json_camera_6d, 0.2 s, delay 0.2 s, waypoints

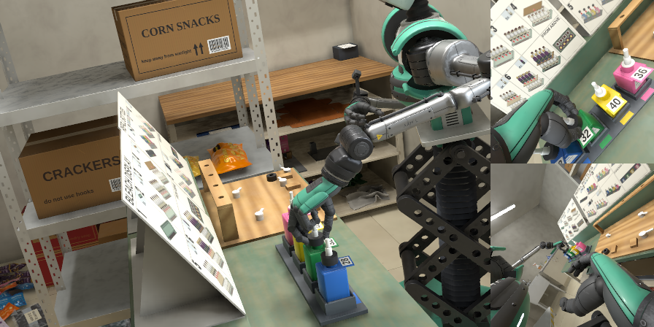R 373 -140 1716, 44 25 -86, -88 31 -37, 51, tips 15 14 124, 24 80 126, 6 80 125, -10 40 66, -21 39 60. L 146 150 1208, 18 93 33, 98 -15 -11, 23, tips 16 -27 124, 24 -64 125, 7 -67 126, -10 -43 56, -22 -42 51. Base. Camera 707, -17 -92 -34
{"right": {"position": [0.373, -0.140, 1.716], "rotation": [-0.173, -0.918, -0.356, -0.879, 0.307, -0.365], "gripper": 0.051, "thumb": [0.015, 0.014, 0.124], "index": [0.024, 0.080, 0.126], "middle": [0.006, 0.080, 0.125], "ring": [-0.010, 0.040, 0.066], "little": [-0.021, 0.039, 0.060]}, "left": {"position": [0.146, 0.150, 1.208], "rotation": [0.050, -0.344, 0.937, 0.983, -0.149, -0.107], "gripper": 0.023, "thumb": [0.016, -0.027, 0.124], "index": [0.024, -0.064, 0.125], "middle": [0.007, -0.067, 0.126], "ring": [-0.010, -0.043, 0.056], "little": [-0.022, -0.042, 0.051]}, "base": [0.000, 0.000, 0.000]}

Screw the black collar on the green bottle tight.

{"right": {"position": [0.372, -0.140, 1.716], "rotation": [-0.168, -0.917, -0.363, -0.881, 0.305, -0.363], "gripper": 0.051, "thumb": [0.015, 0.014, 0.125], "index": [0.024, 0.080, 0.126], "middle": [0.006, 0.080, 0.125], "ring": [-0.010, 0.040, 0.066], "little": [-0.021, 0.039, 0.060]}, "left": {"position": [0.146, 0.152, 1.209], "rotation": [0.743, -0.348, 0.571, 0.646, 0.152, -0.748], "gripper": 0.010, "thumb": [0.017, -0.057, 0.113], "index": [0.021, -0.052, 0.121], "middle": [0.006, -0.050, 0.120], "ring": [-0.010, -0.044, 0.055], "little": [-0.021, -0.041, 0.051]}, "base": [0.000, 0.000, 0.000]}
